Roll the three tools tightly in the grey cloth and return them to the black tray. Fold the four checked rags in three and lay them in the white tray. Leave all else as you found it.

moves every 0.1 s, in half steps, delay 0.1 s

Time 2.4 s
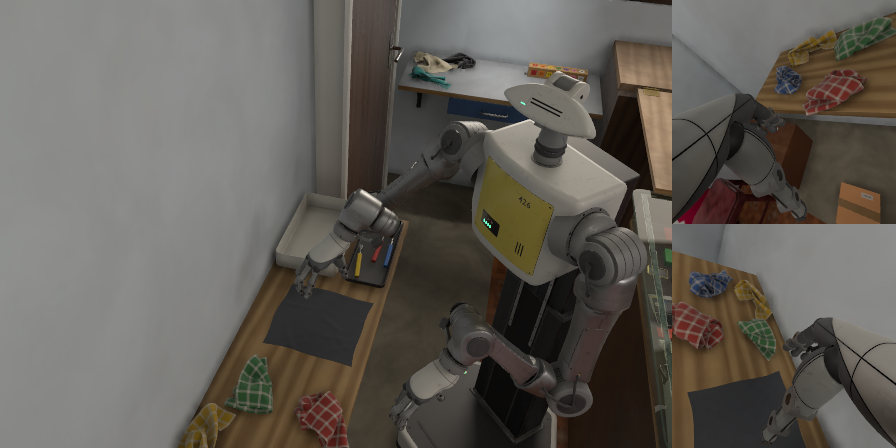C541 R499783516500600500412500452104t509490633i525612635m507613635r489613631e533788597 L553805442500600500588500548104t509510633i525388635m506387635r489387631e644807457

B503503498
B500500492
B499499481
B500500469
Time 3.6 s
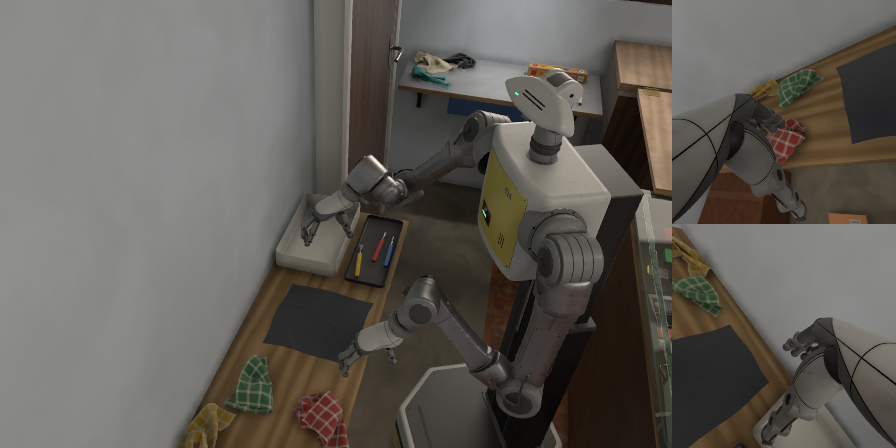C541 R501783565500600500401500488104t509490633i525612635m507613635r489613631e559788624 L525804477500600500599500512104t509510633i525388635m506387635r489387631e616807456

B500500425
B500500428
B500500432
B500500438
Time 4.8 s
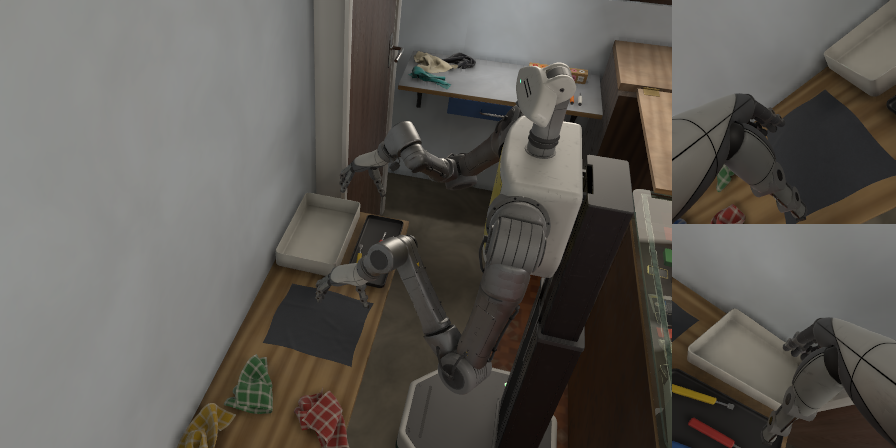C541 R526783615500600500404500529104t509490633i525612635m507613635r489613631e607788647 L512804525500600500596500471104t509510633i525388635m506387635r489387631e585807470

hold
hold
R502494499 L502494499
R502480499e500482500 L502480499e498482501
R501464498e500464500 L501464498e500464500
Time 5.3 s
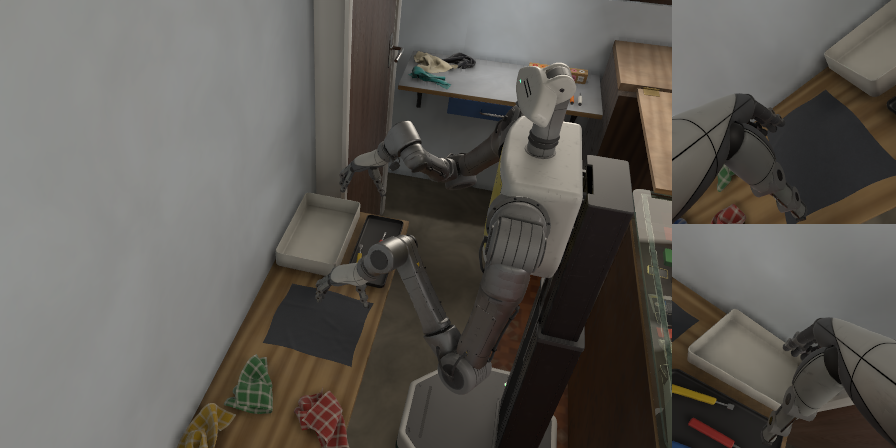C541 R526782615500600500404500529104t509490633i525612635m507613635r489613631e606788647 L512804525500600500596500471104t509510633i525388635m506387635r489387631e585807470

R501452498e496454501 L501452498e496456501
R503446497e490456501 L502446499e489458505
R502452499e494458500 L502454499e493458504
R502458499e498460501 L501460498e498460501
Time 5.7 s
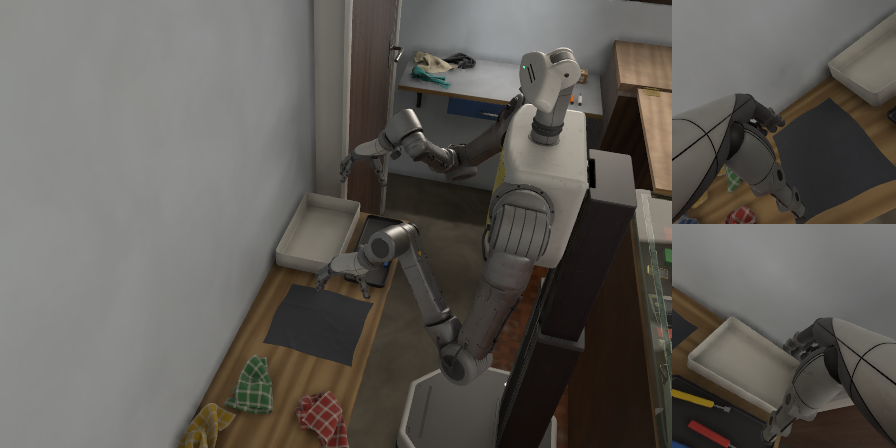C541 R526771615500600500404500529104t509490633i525612635m507613635r489613631e605779647 L512793525500600500596500471104t509510633i525388635m506387635r489387631e584798471

R502460499e500460500 L501460498e498460501
R501462498e502460499 L502462499e500460500
R503472497e510464499 L502472499e507460496
hold
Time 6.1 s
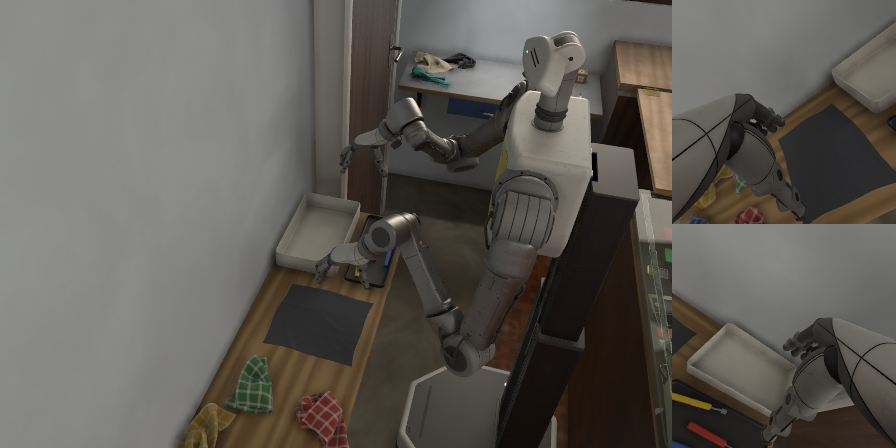C541 R526763615500600500404500529104t509490633i525612635m507613635r489613631e605770647 L512785525500600500596500471104t509510633i525388635m506387635r489387631e585790471

hold
hold
hold
hold
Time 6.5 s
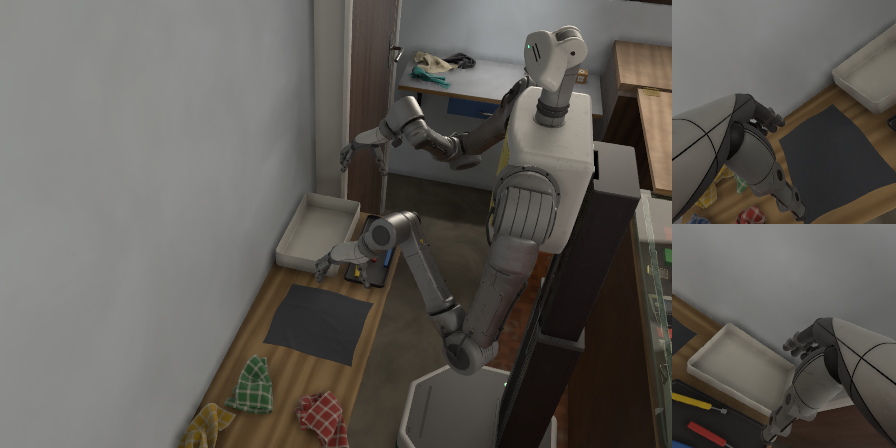C541 R526763615500600500404500529104t509490633i525612635m507613635r489613631e606768647 L512785525500600500596500471104t509510633i525388635m506387635r489387631e586787470

R505510497t500502501i500498501m500498500r500498500
R509524494t501505501i500495501m500494500r500495500
R513534493500502500500t501508500i500492500m500491500r500492500
R512538491t502509500i500492499m500490500r500490500
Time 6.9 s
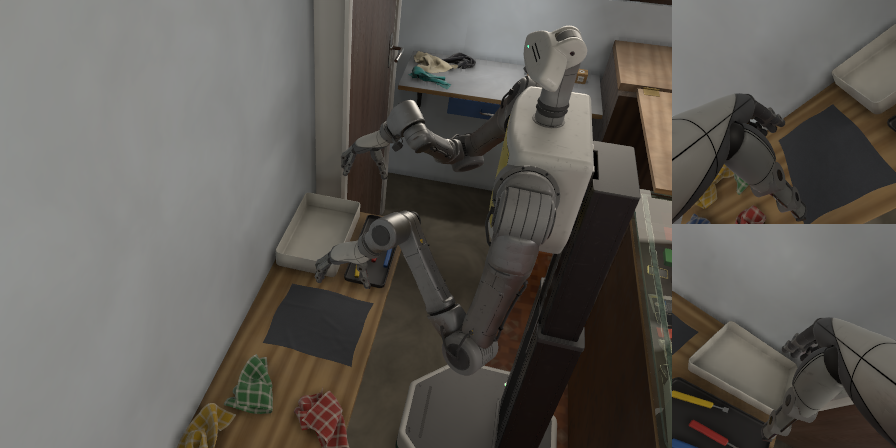C541 R527768614500600500404500529094t510496634i525605637m506607635r489608631e610770646 L512784525500600500596500471104t509510633i525388635m506387635r489387631e586787470

R514542490t502510500m500490500r500489500
R514544490t502510500i500495499m500490500r500489500
R516548490500502500500t502510500i500493500m500489500r500490500
R516552490t502510500i500490500m500489500r500490500
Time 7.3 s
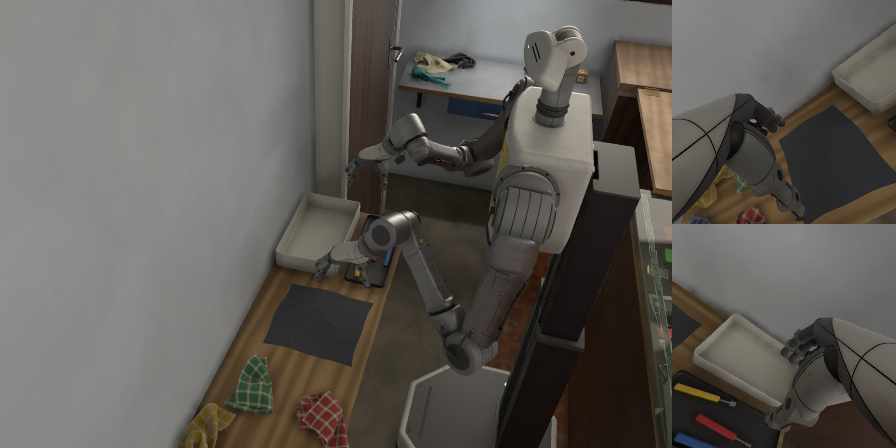C541 R530776613500600500405500530073t511507634i525598635m506595635r489595631e616772644 L512784525500600500596500471104t509510633i525388635m506387635r489387631e586787470

R515552488t502511500i500489500m500489500r500490500
R517554487501502502500t502511500i500489500m500490500r500489500
R518556489t502509500i500490500m500490500r500489500
R516554490500502500500t501509500i500490500m500490500r500489500e537508492
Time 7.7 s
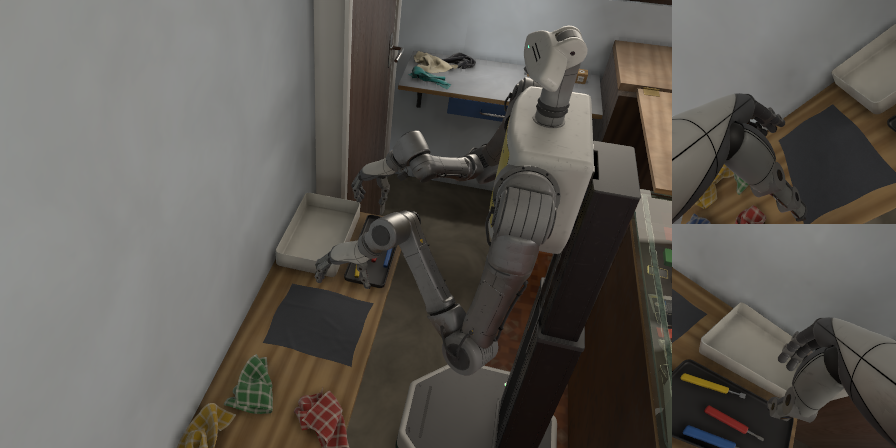C541 R533789610500600500405500531046t514520634i525584635m506581635r489582631e626775641 L512784525500600500596500471104t509510633i525388635m506387635r489387631e586787470

R516554490t501508500i500489500m500495500r500495500e533506491
R514554490t500502500i500495500m500496500r500496500e534506489
R514552490t500502500i500496500e532506487
R514550490500502500500e528506488
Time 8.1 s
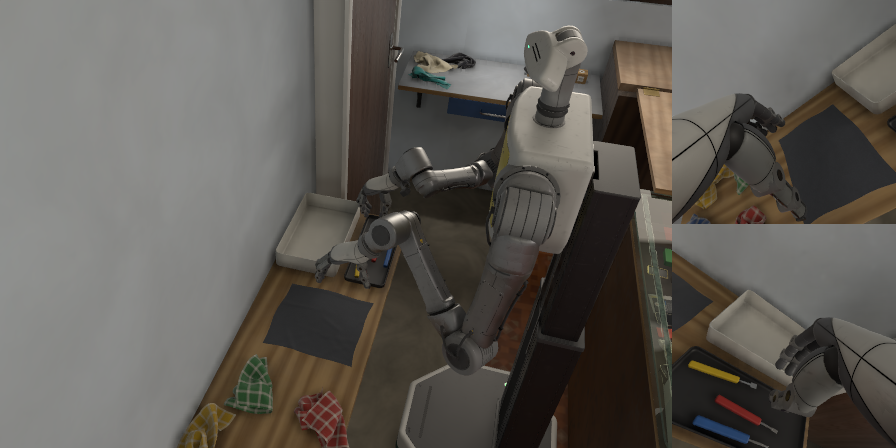C541 R536801608500600500405500532030t515527634i525574635m506573635r489573631e634777639 L512784525500600500596500471104t509510633i525388635m506387635r489387631e586787470

R514546490t501512498i500493499m500497499
R510544491t500501500i500499500m500499500
R509540494t500504499i500497499m500498499
R509536496t499496501i500503500m500501500
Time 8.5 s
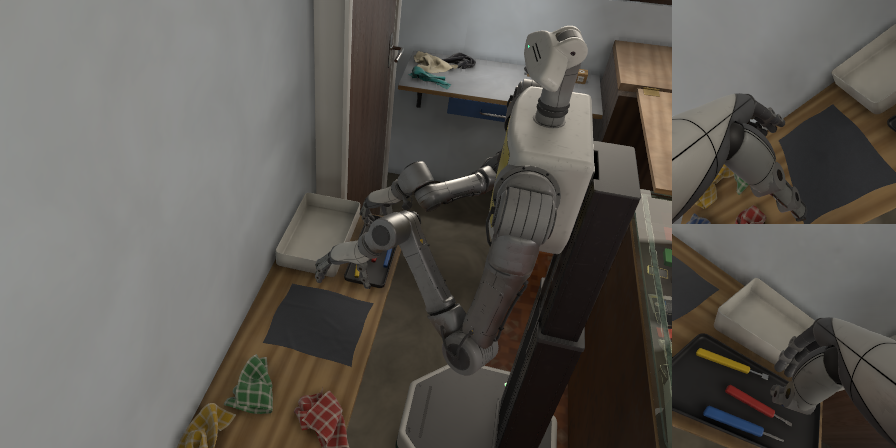C541 R538811606501600500406501533021t516533633i525570635m506571635r489572631e639778636 L512784525500600500596500471104t509510633i525388635m506387635r489387631e586787470

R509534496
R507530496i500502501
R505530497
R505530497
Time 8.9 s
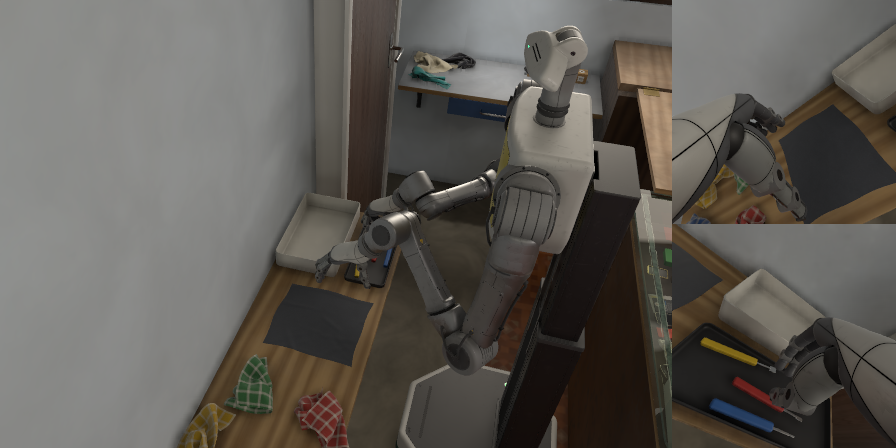C541 R539819606500600500406500533025t515530634i525572635m506572635r489572631e643779634 L512784525500600500596500471104t509510633i525388635m506387635r489387631e586787470

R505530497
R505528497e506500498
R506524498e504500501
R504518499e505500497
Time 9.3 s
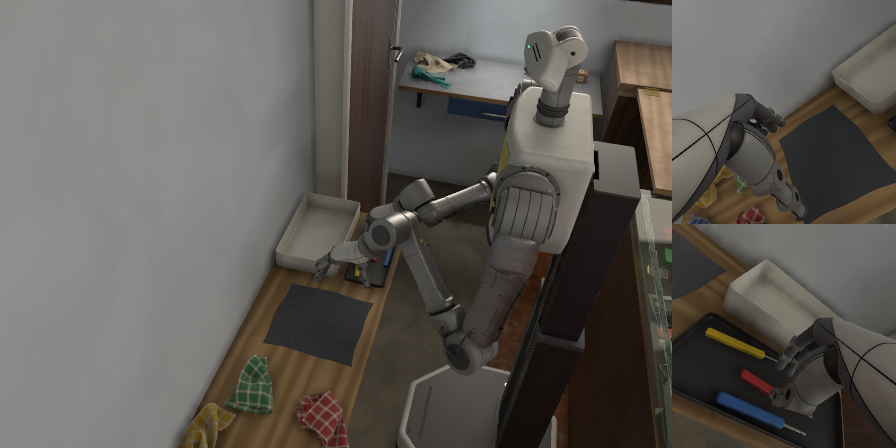C541 R540826605500600500405500533025t515530634i525571636m506572635r489572631e644779632 L512784525500600500596500471104t509510633i525388635m506387635r489387631e585787470

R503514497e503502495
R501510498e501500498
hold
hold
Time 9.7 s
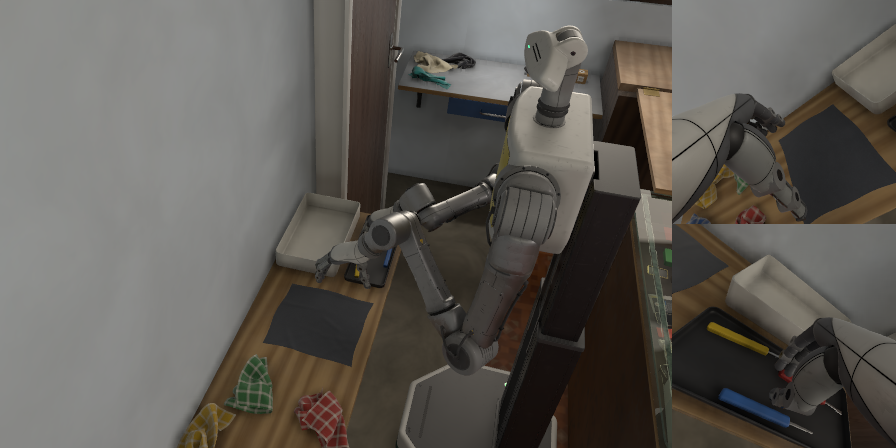C541 R540829605500600500405500533025t515530634i525571636m506572635r489572631e645780632 L512784525500600500596500471104t509510633i525388635m506387635r489387631e586787470

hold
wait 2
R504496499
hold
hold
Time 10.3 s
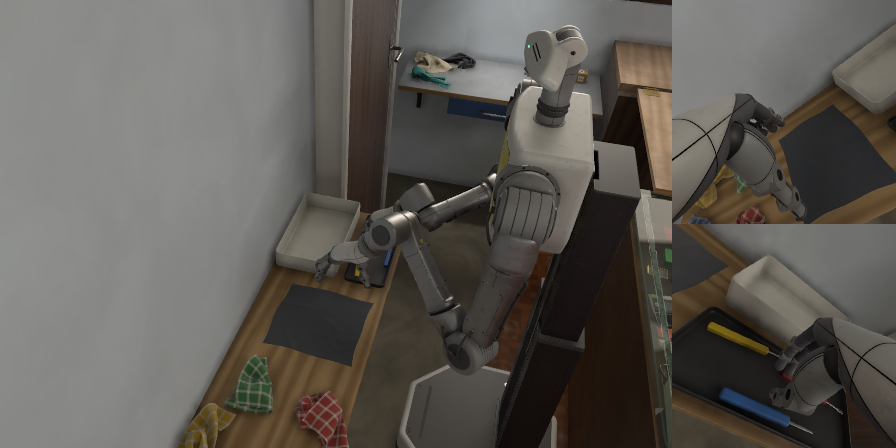C541 R540828605500600500405500533025t515530634i525571636m506572635r489572631e645779632 L512784525500600500596500471104t509510633i525388635m506387635r489387631e586787470

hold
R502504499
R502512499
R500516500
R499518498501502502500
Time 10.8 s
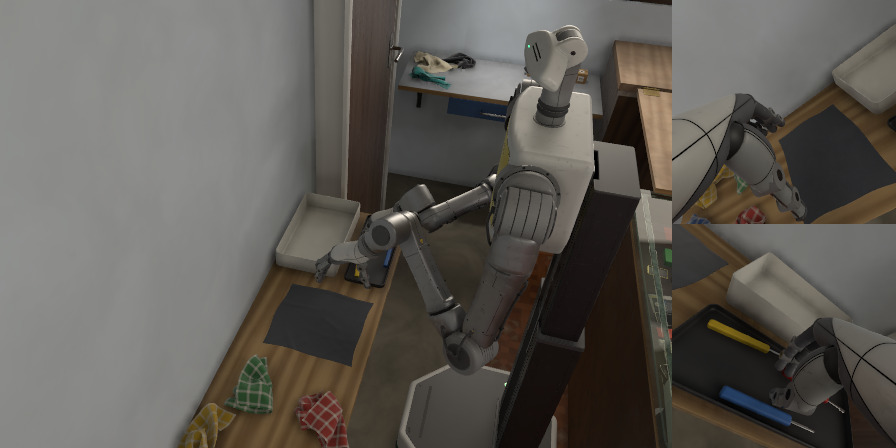C541 R540830605500600500405500533025t515530634i525571636m506572635r489572631e646779631 L512784525500600500596500471104t509510633i525388635m506387635r489387631e586787470

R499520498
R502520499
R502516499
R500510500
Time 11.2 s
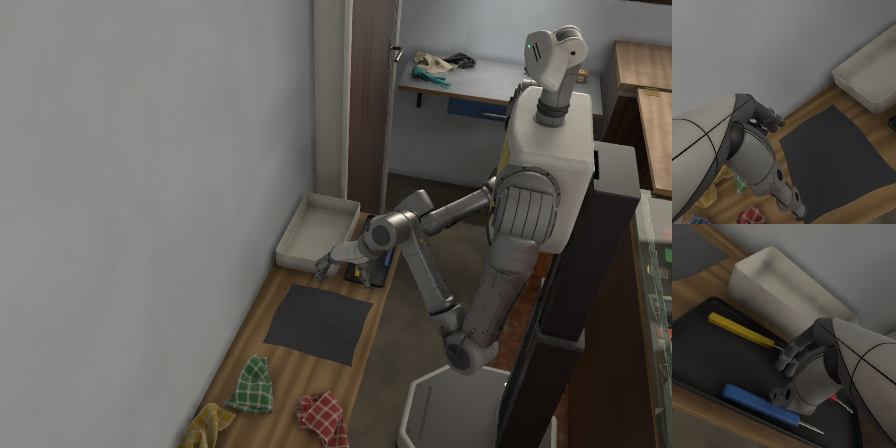C541 R540835605500600500406500534025t515530634i525571636m506571635r489572631e646780630 L512784525500600500596500471104t509510633i525388635m506387635r489387631e586787470

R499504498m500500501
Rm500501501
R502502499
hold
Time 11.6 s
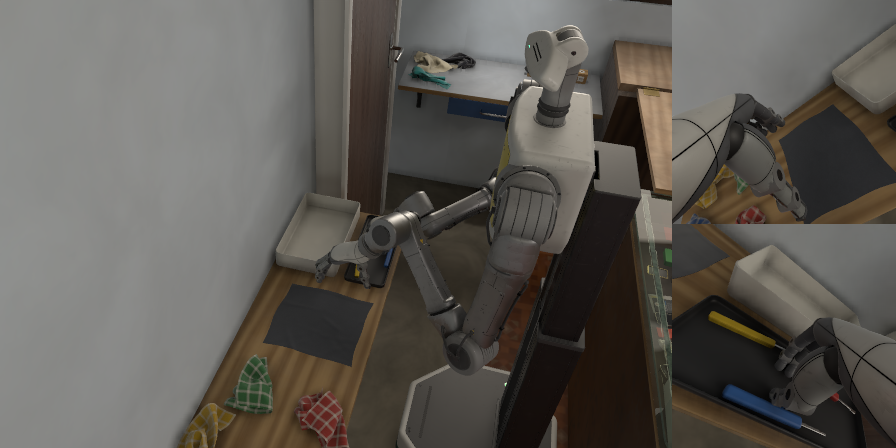C541 R540836605499600500406499534025t515530634i525571636m506571635r489572631e646780629 L512784525500600500596500471104t509510633i525388635m506387635r489387631e586787470

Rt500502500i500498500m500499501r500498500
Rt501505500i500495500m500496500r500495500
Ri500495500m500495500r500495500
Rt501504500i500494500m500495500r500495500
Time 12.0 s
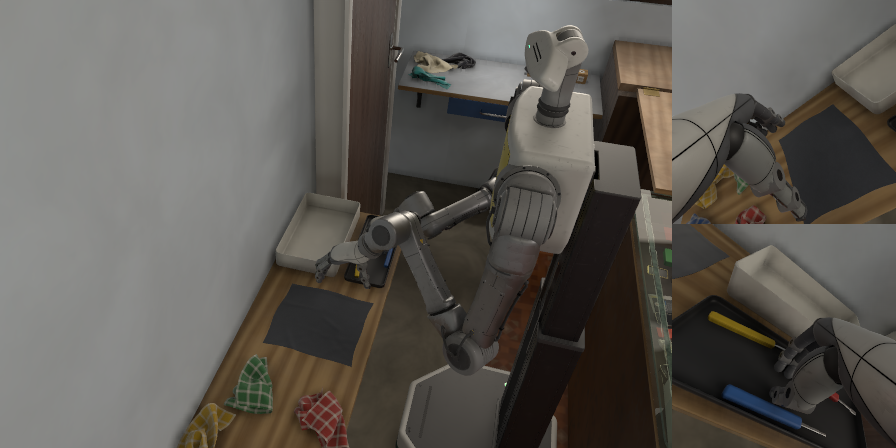C541 R540836605499600501406499534018t516533634i525568636m506568635r489569631e646780629 L512784525500600500596500471104t509510633i525388635m506387635r489387631e586787470

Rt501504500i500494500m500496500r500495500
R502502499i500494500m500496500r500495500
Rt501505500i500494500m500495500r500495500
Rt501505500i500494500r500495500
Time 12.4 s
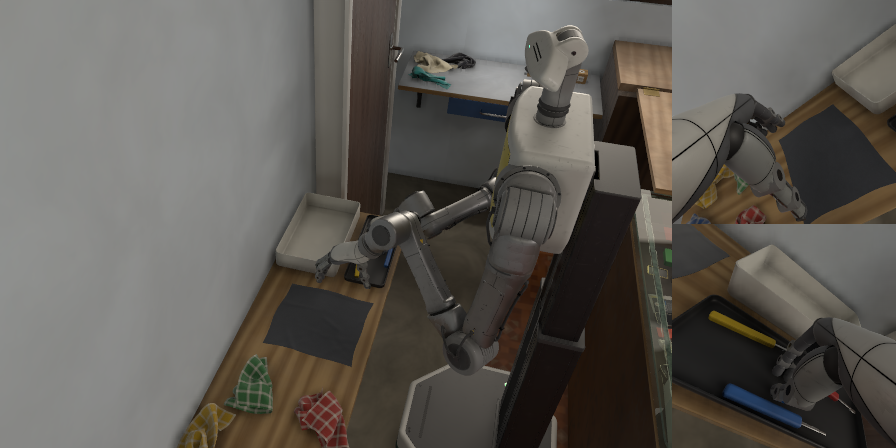C541 R540836605500600500406500534009t516536634i525561636m506562635r489563631e646780629 L512784525500600500596500471104t509510633i525388635m506387635r489387631e586787470

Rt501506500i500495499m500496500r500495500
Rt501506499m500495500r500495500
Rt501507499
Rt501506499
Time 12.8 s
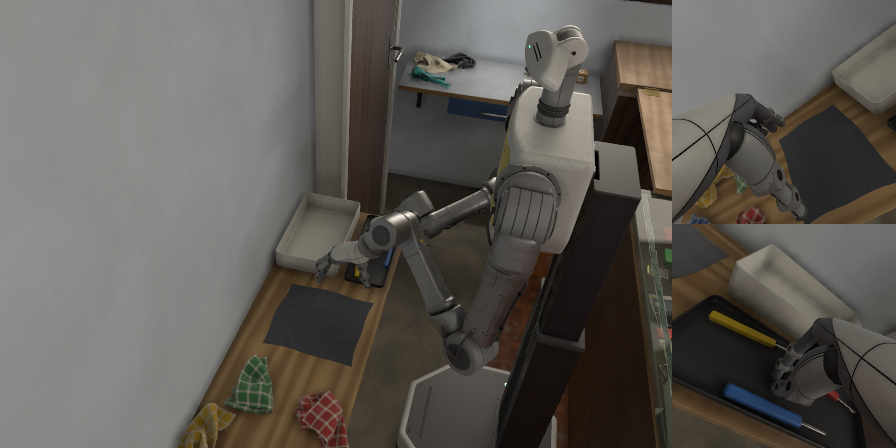C541 R540836605500600500406500534000t517540635i525555635m506556635r489556632e646780629 L512784525500600500596500471104t509510633i525388635m506387635r489387631e586787470

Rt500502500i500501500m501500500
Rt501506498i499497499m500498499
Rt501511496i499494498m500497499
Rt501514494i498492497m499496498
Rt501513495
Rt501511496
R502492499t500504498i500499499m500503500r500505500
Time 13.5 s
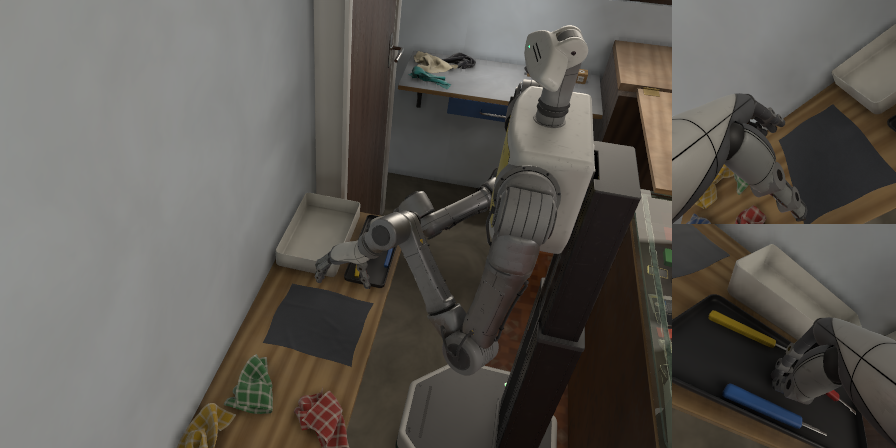C541 R540836605500600500406500534000t518545633i524555635m506553634r489555632e646780629 L512784525500600500596500471104t509510633i525388635m506387635r489387631e586787470

R502484501t498491500i501511501m501510501r500509500
R501476504t497483501i502518501m501522503r500519501
R501474504t497483501i500517500m500518501r500514500e494496516
R499478504r500509499
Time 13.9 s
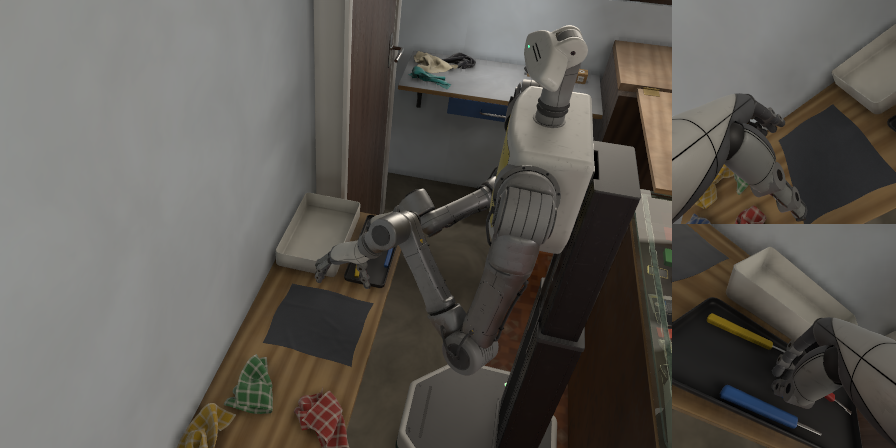C541 R540832606500600500406500534019t516534634i526568636m507569636r489570632e646780631 L512784525500600500596500471104t509510633i525388635m506387635r489387631e586787470

R500484506r500503499
R499492513
R499498519
R496500526500502500500
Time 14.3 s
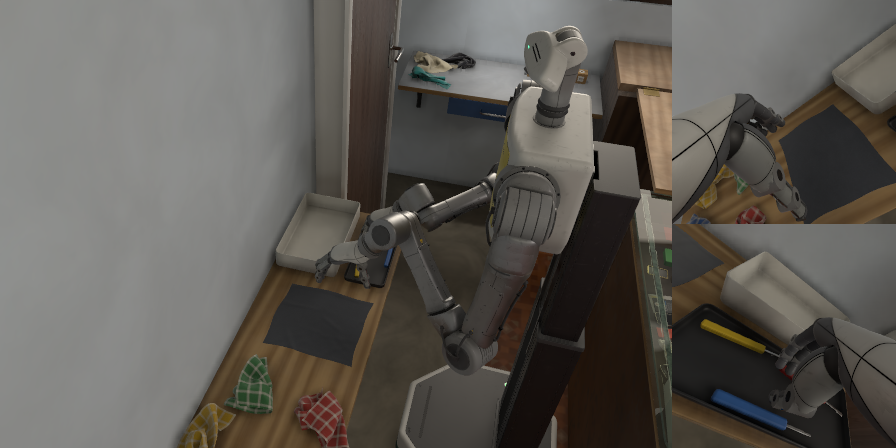C541 R540830608500600500406500534031t515527634i525574635m506575635r489575631e646779633 L512784525500600500596500471104t509510633i525388635m506387635r489387631e585787470

R496500532500504500500
R495500536500506500500
R494500539500506500500
R493500537500506500500
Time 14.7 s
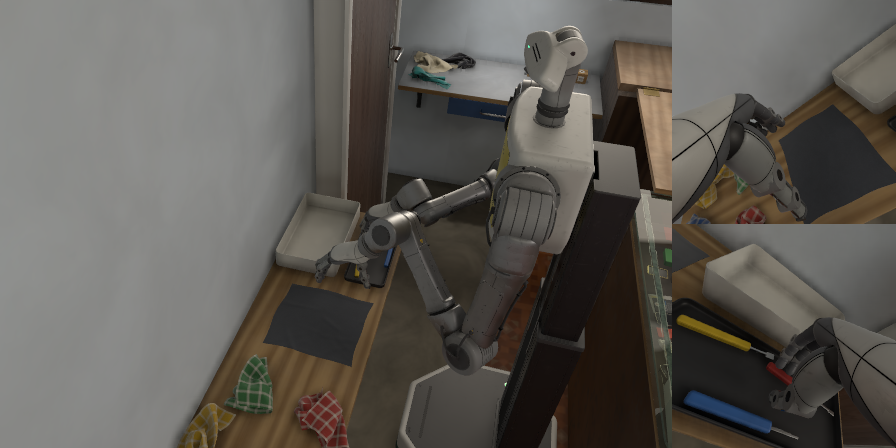C541 R539830615500600500407500536031t515527634i525574635m506575635r489575631e646778636 L512784525500600500596500471104t509510633i525388635m506387635r489387631e585787470

R494500533
R496500526501504502500
R499500519
R501500510
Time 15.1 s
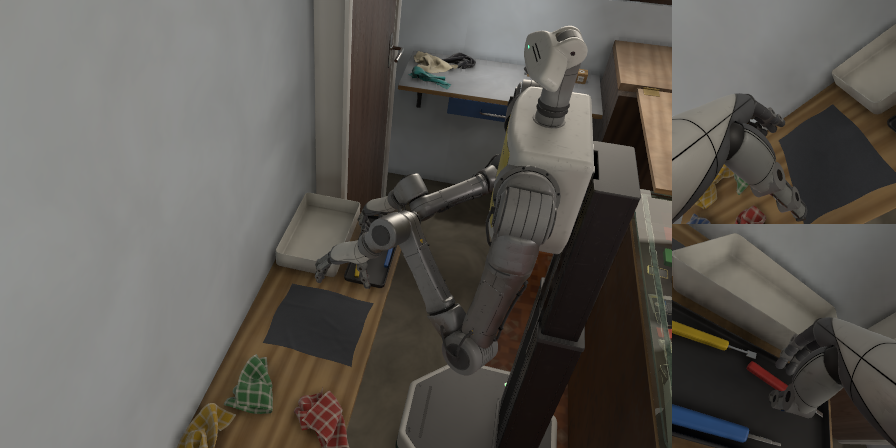C541 R537831622500600500408500539031t515527634i525574635m506575635r489575631e645777638 L512784525500600500596500471104t509510633i525388635m506387635r489387631e585787470

R501498502
hold
hold
R501502498500502500500t500502500m500498500r500499500
R501508498t500501500m501500500r500497500
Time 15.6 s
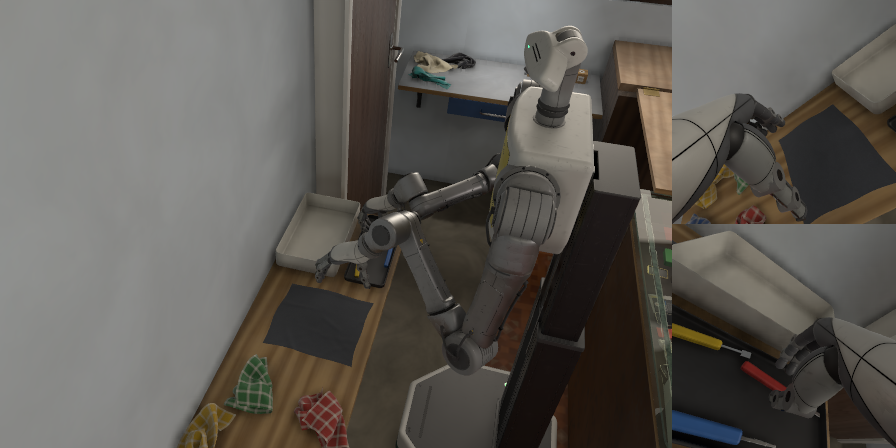C541 R537831623499600500408499540031t515527634i525574635m506575635r489575631e645776639 L512784525500600500596500471104t509510633i525388635m506387635r489387631e585787470

R501512498502502499500t500505499i500499500m500499499
R501512498502502499500t500501500i500500501m500498500r500499500
R502512499500504500500i500497500e495500497
R502512499t500503500i500498500m500499500
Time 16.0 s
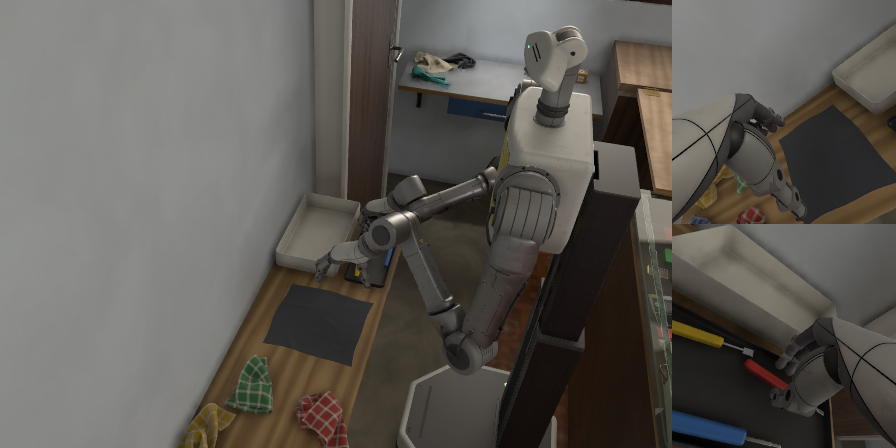C541 R537834623500600500409500542027t515530634i525574636m506573635r489573631e645777637 L512784525500600500596500471104t509510633i525388635m506387635r489387631e585787470

R501510498500502500500t500499501m500499500
R501508498t500502500i500498500m500499500
Rt500498500i500499500
Rt500499500
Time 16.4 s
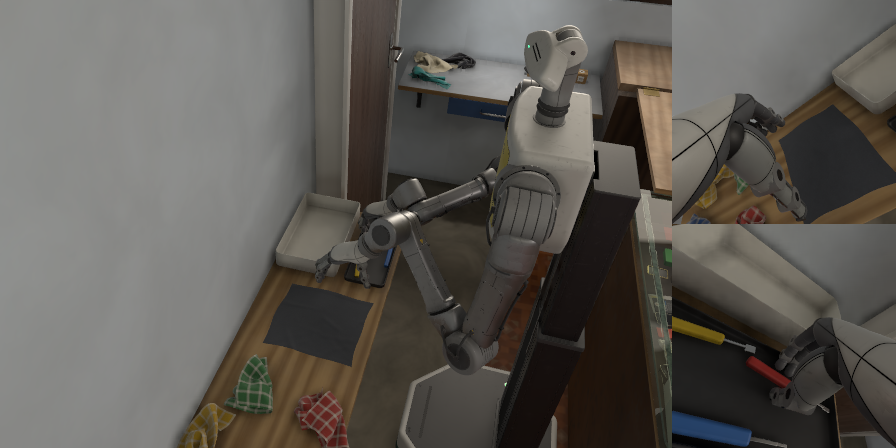C541 R537836623500600500410500543025t515530634i525572635m506572635r489573631e645777636 L512784525500600500596500471104t509510633i525388635m506387635r489387631e586787470

hold
Ri500501500m500501500
Rt500501500i500499500m500498500r500499500
Rt501504500i500496500m500495500r500496500
hold
Rt501504500i500496500m500495500r500496500
Rt501504500i500496500m500495500r500496500
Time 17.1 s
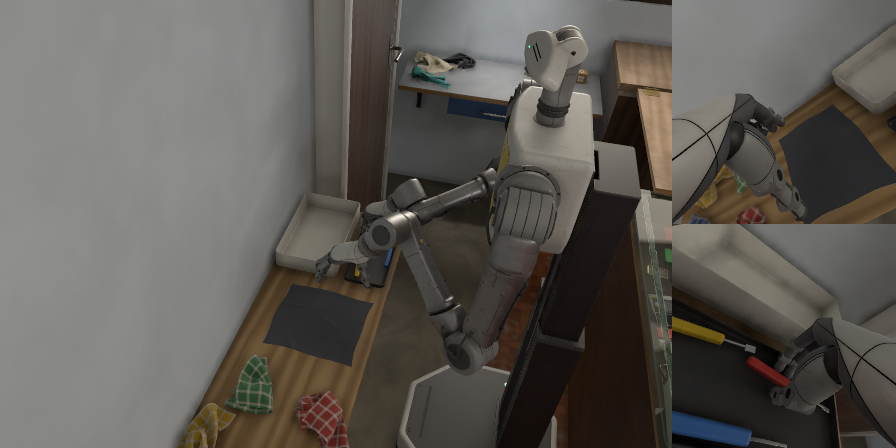C541 R537836623500600500410500543019t515532634i525568635m506567635r489570631e645777636 L512784525500600500596500471104t509510633i525388635m506387635r489387631e586787470

Rt501504500i500496500m500495500r500496500
Rt501505500i500496500m500495500r500495500
Rt501505500i500496500m500495500r500495500
Rt500501500i500495500m500500499r500495500
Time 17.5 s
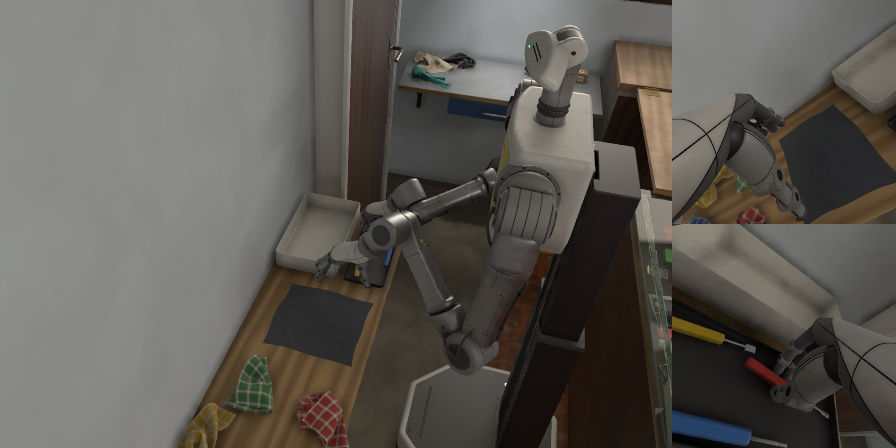C541 R537836623500600500410500543012t516534635i525563635m506562636r489565631e645777636 L512784525500600500596500471104t509510633i525388635m506387635r489387631e586787470

Rt501504499i500499500m500498499r500495500
Rt501510498i499498499m500497499r500495500
Rt502515496i499495498m500495499
Rt502518494i499493497m500495498r500498499
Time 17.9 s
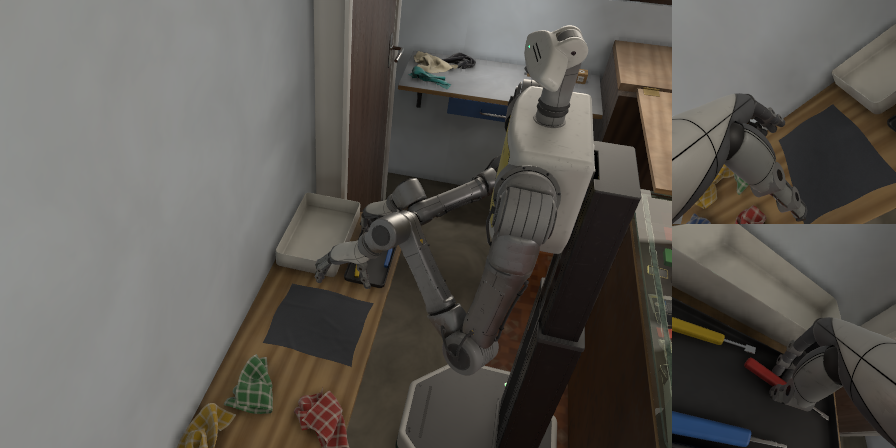C541 R537836623500600500410500543011t516534635i525562636m506561636r489559632e645777636 L512784525500600500596500471104t509510633i525388635m506387635r489387631e586787470

Rt502517495r500497499
Rt502517495i499492497m500494498
Rt502517495
Rt502517495
Rt502517495 Le494500493
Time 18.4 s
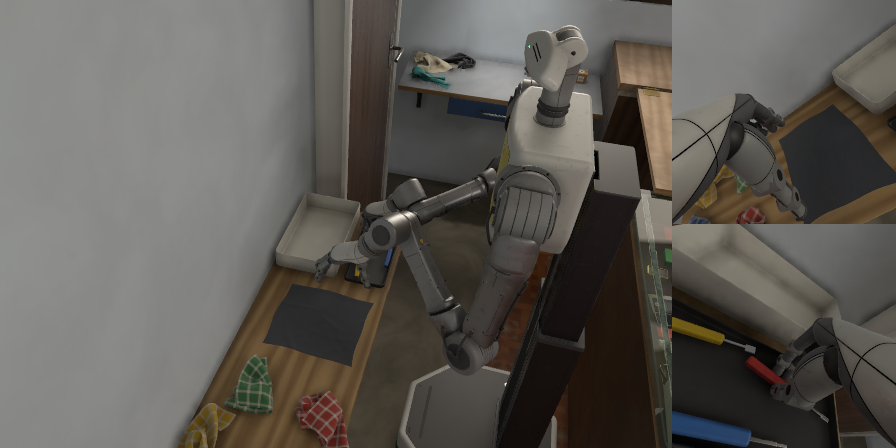C541 R537836623500600500410500543009t516535635i525561635m507560636r489558632e645777636 L512784525500600500596500471104t509510633i525388635m506387635r489387631e586787470

Rt502517495 Le468490459
Rt502517495 Le442478420
Rt502517495 Le426466408
Rt502517495 Le423456411
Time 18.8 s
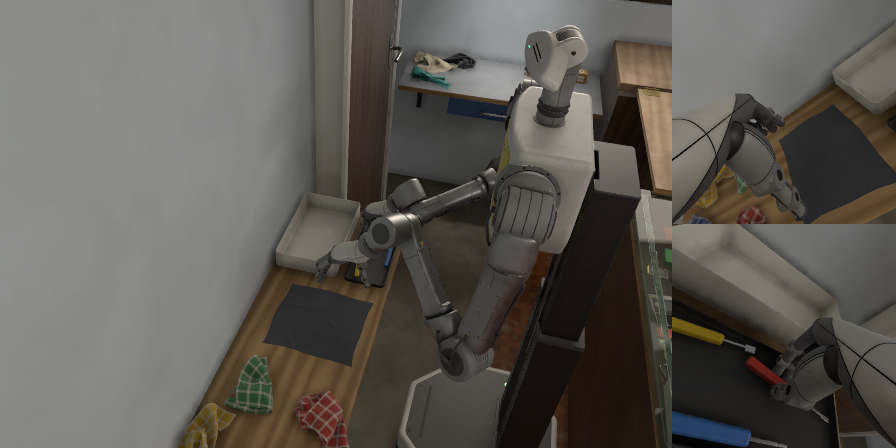C541 R537836623500600500410500543009t516535635i525561635m507560636r489558632e645778636 L512784525500600499596500471104t509510633i525388635m506387635r489387631e579785461

Rt502517495 Le422446415
Rt502517495 Le420438424
Rt502517495 Le420432430
Rt502517495r500497498 Le420426438
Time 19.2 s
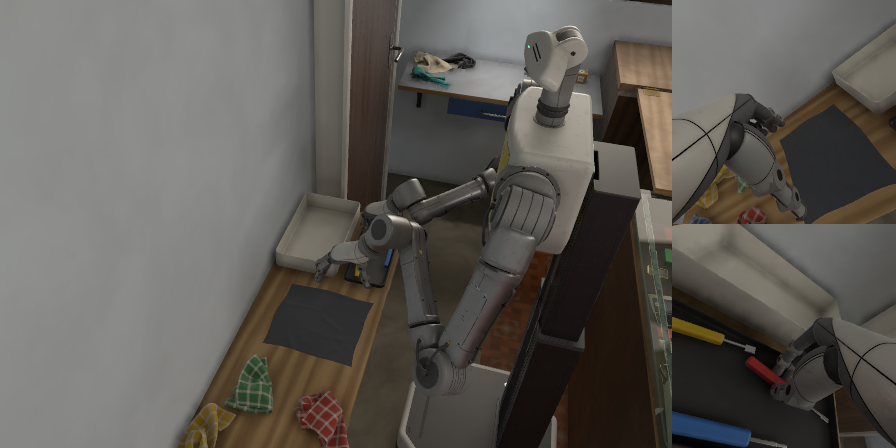C541 R537836623500600500410500543009t516535635i525561635m507560636r489558632e645777636 L512784525500600499596500471104t509510633i525388635m506387635r489387631e562774443

Rt502517495 Le420422449
Rt502517495 Le421416459
Rt502517495r500498499 Le423412467
Rt502517495 Le427410476
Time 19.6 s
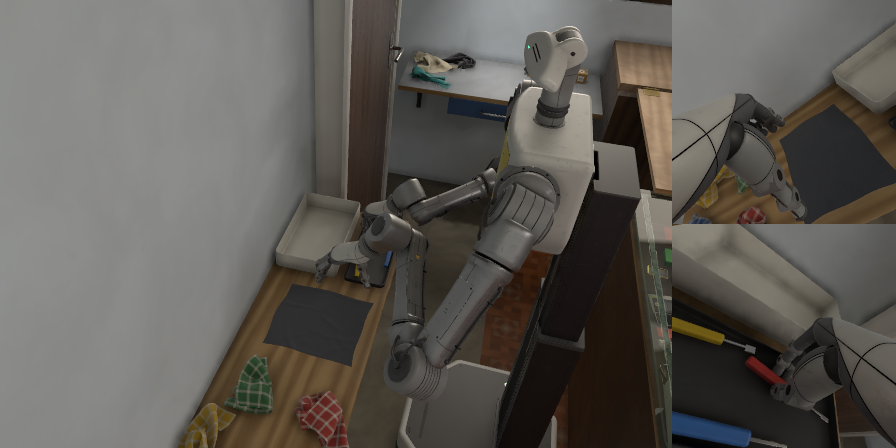C541 R537836623500600500410500543009t516535635i525561635m507560636r489558631e645778636 L512785525500600499596500471104t509510633i525388635m506387635r489387631e545757432

Rt502517495 Le431410483
Rt502517495 Le434410493
Rt502517495 Le438410500
Rt502517495 Le442410507
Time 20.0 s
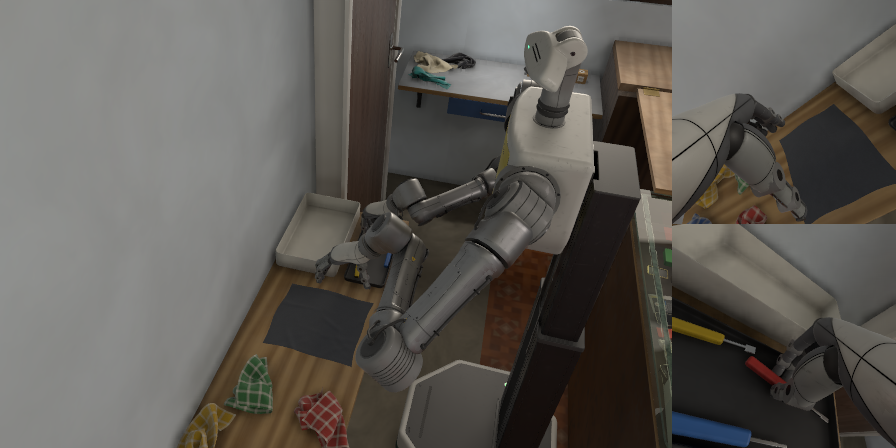C541 R537836623500600500410500543009t516535635i525561635m507560636r489558631e645778636 L512785525500600500596500471104t509510633i525388635m506387635r489387631e530738429

Rt502517495 Le449416509
R504496499t502517495 L502498493e471442501
R503488497t502517495 L502498485e497474488
R501480498t502517495 L504498474e510484477
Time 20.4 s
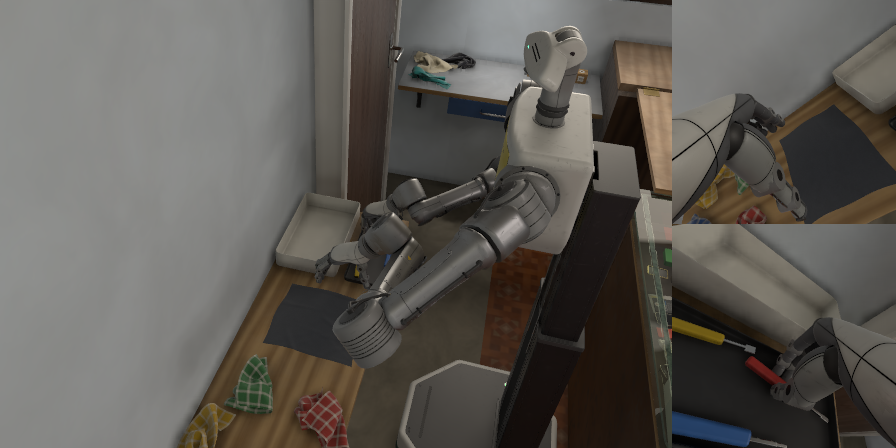C541 R537835623500600500410500543009t516535635i525561635m507560636r489558631e645777636 L512785524500600500596500471104t509510633i525388635m506387635r489387631e520722430

R501476498t502517495m499494497 L506500469
R501474496t502517495 L505500465
R501476496t502517495 L505500464
R499478496t502517495 L506500461e520474466
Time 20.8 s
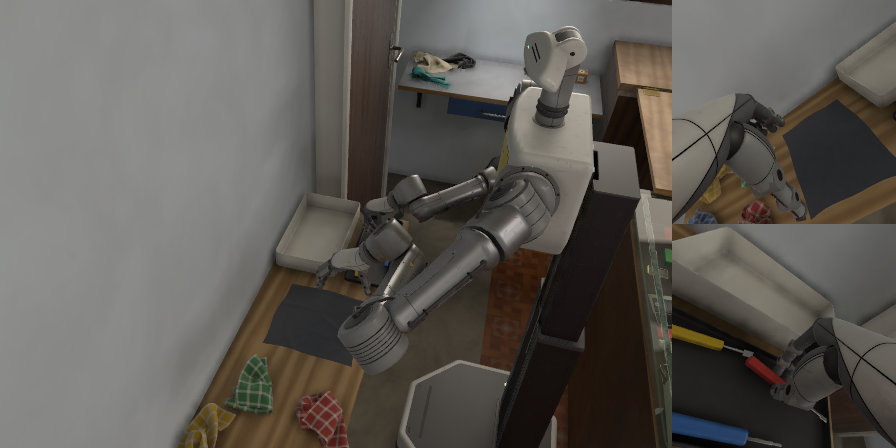C541 R537831622500600500410500543009t516535635i525561635m507560636r489558631e645777637 L512785518500600500596500471104t509510633i525388635m506387635r489387631e524719424

R498480494t502517495 L506502461e491428482
R499482488t502517495 L508504459e466386505
R497486482t502517495 L507502457e473392507
R494486470499498498500t502517495 L510502450e498424492
